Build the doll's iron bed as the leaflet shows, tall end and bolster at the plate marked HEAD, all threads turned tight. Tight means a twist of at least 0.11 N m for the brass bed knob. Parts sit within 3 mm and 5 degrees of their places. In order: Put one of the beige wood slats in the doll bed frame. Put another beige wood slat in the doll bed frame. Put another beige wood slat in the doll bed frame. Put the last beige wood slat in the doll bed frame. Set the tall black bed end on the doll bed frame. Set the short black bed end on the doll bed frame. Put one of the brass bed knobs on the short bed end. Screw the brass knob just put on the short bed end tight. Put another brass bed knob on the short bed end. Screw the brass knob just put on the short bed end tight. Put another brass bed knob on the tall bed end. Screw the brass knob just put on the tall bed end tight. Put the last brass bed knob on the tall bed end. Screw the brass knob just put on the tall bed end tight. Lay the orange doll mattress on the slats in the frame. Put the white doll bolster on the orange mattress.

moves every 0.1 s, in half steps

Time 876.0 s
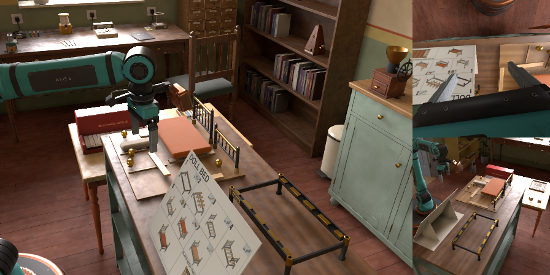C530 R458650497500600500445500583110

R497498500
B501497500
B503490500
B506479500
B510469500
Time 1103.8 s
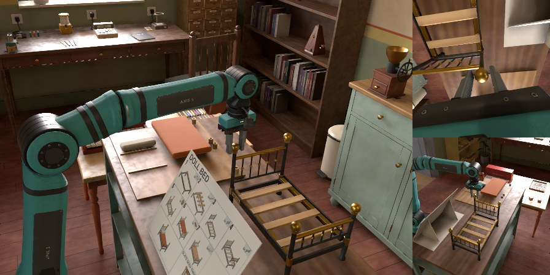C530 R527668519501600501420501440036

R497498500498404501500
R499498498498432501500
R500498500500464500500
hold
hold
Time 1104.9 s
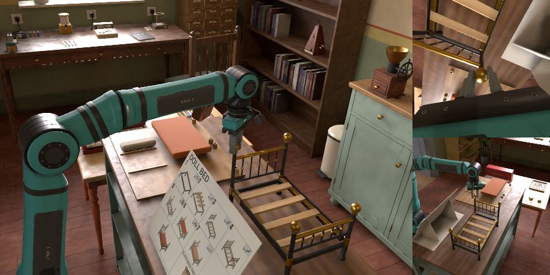C530 R527668519500600501449500414026

R497498500500540500500
R497498500500570500500
R497498500500596500500
R499498498500614500500
R499498498500622500500
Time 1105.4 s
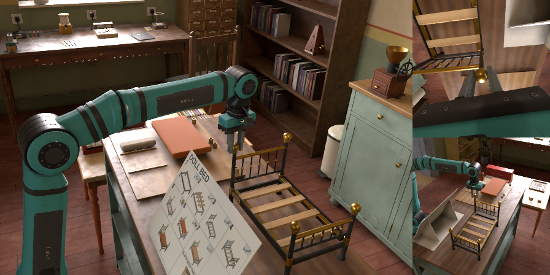C530 R527668519500600500410500456026

R499498498500622500500
R499498498500622500500
R497498500500622500500
R497498500500624500500
R497498500500622500500
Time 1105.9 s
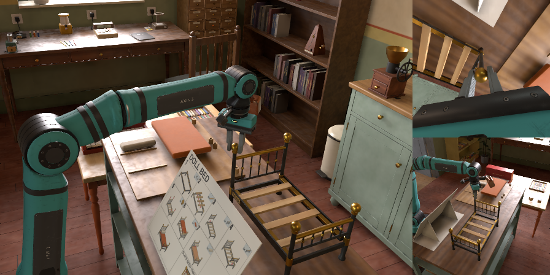C530 R527668519500600500413500550026

R499498498500622500500
R499498498500622500500
R500496500500624500500
R498496501500624500500
R498496501500622500500
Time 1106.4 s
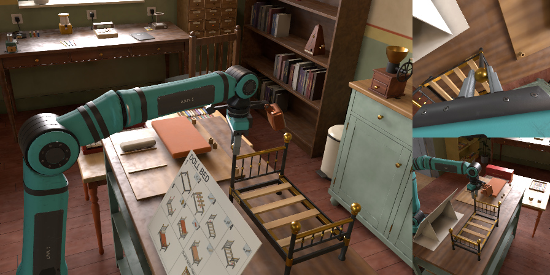C530 R527668519500600500484500599026

R497498500502622499500
R499498498502622499500
R499496498500624500500
R500496500500622500500
R497496500500622500500
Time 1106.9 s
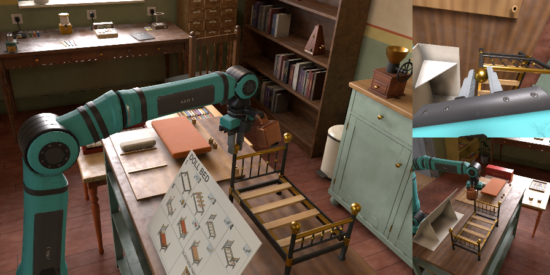C530 R527668519500600500580500560026

R497496500500622500500
R497496500500624500500
R499496498500624500500
R499496498500614500500
R499496498500596500500
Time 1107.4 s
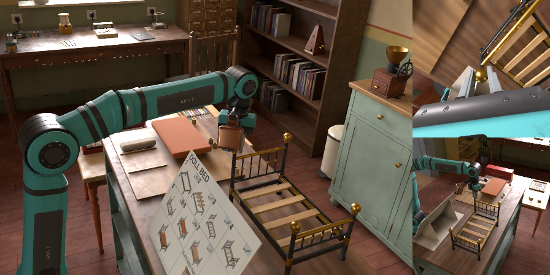C530 R527668519500600500595500468026

R497496500500568500500
hold
R499496498500512500500
R499496498
hold
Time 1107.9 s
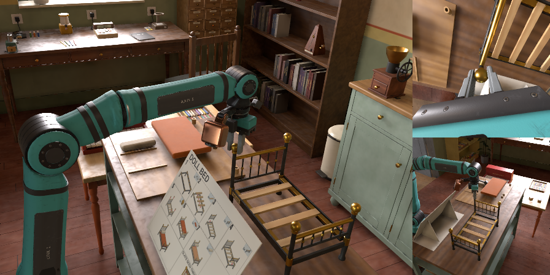C530 R527668519500600500581500441026

hold
hold
hold
R499494498
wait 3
R497496500502500499510
hold
hold
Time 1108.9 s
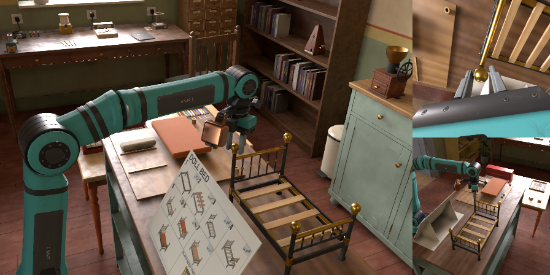C530 R527668519500600500581500442036

R499498498
R499498498500486500500
R499498498500462500500
R499498498500430500500
R499498498500402500500
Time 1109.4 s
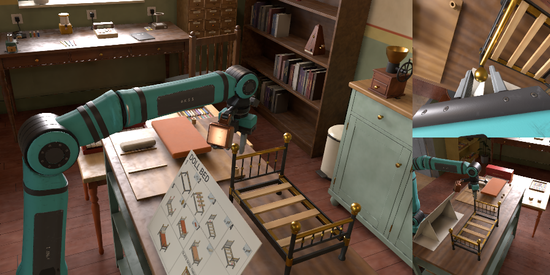C530 R527668519500600500589500454036

R497498500499386498500
R497498500499380498500
R497498500500378500500
R499498498500376500500
R499498498502376499500
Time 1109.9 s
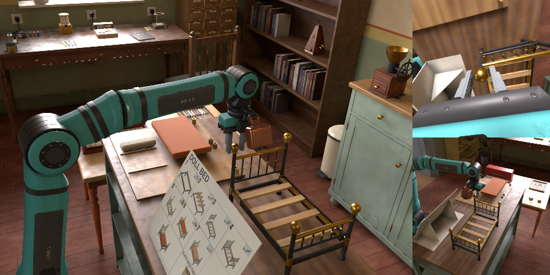C530 R527668519499600500586501551036

R497496500502378499500
R496496498502378499500
R499498498500378500500
R499498498500378500500
R499498498502378499500
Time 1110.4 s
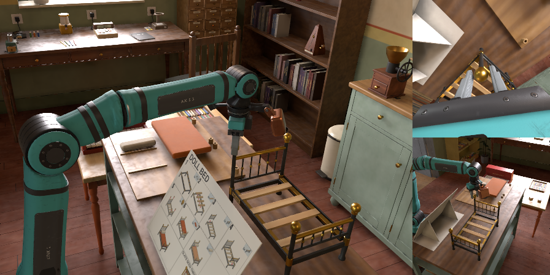C530 R527668519499600500505500600036

R497496500502376499500
R496496498502376499500
R499498498500378500500
R499498498500378500500
R499498498500378500500
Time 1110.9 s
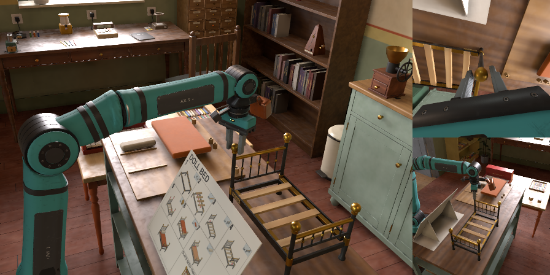C530 R527668519500600500426500567036

R499498498500378500500
R499498498500378500500
R499498498501378502500
R497498500501376502500
R499498498500376500500
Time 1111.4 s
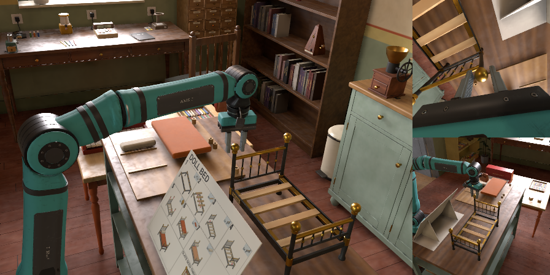C530 R527668519500600500406500466036

R500498500500386500500
R499498498500404500500
R497498500500434500500
R497496500500464500500
hold
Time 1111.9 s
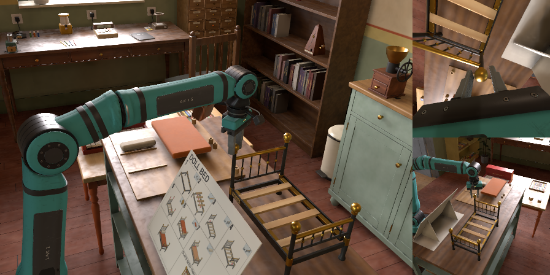C530 R527668519500600500448501415036

hold
hold
R499498498500502500464
hold
hold
